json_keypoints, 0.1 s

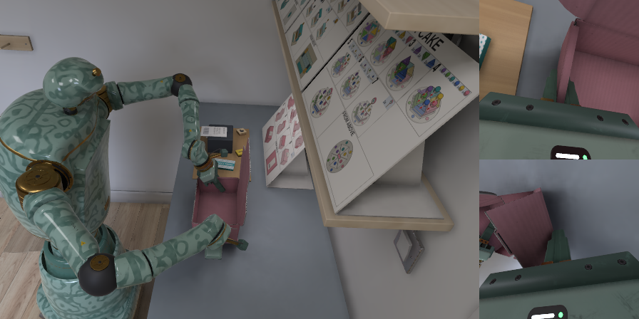R 563 -210 62, 1 48 -88, -1 -88 -48, 0. L 576 92 28, 51 0 -86, 0 -100 0, 9. Base. Camera 584 -935 993, 4 78 -62, 100 0 6
{"right": {"points": [562.0, -268.3, 167.6, 563.2, -201.7, 67.3, 563.0, -219.2, 57.6]}, "left": {"points": [514.3, 91.6, 130.7, 575.6, 77.6, 27.5, 575.5, 106.4, 27.6]}, "base": [0.0, 0.0, 0.000]}

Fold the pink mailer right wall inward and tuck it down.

{"right": {"points": [562.8, -253.9, 182.6, 564.3, -177.2, 88.9, 564.0, -204.4, 72.1]}, "left": {"points": [513.3, 91.7, 128.1, 576.2, 81.4, 25.9, 576.1, 101.5, 25.8]}}
